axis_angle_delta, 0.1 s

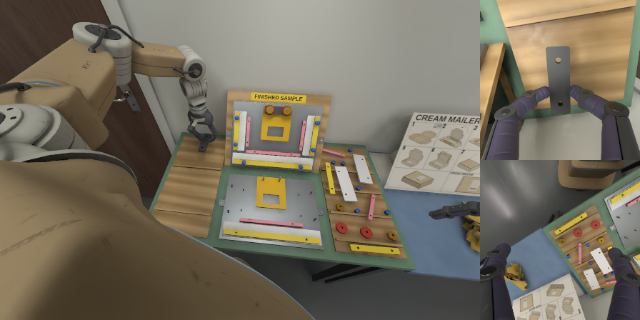R 416 -222 294, 0 0 -100, 0 100 0, 126, tips 0 -74 146, 0 74 147. L 395 504 81, 1 0 -100, -46 89 0, 23, tips 0 20 146, 0 -20 146. Base. Head 40 52. Camera 76 50 631, 47 39 -79, 64 -77 0

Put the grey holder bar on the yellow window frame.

right position: 0.0 0.0 0.0; rotation: -0.05 -1.00 -0.03 0.1
left position: -6.1 -1.3 0.8; rotation: -0.01 0.00 -1.00 12.0; gripper: 0.8; thumb: 0.0 -0.9 -0.3; index: 0.0 1.3 -0.4
base: 0.0 0.0 0.0
